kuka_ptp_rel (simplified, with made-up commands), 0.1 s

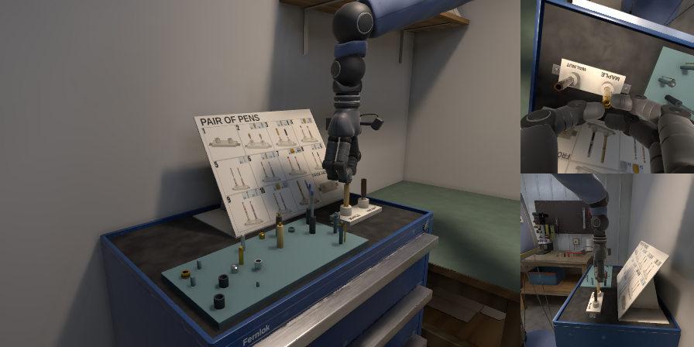R joints 116 53 -125 120 -71 6 60, 648 -343 102, 0 0 -100, -5 100 0, 3, tips 0 -15 159, 15 13 161, -15 7 158. Torso joints 819. Base. Camera 304 400 312, 62 -75 -23, -77 -63 -2

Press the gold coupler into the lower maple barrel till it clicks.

PTP_REL {A1 0.03, A2 0.01, A3 0.02, A4 0.05, A5 -0.04, A6 0.01, A7 0.04}
GRIP(0.0)
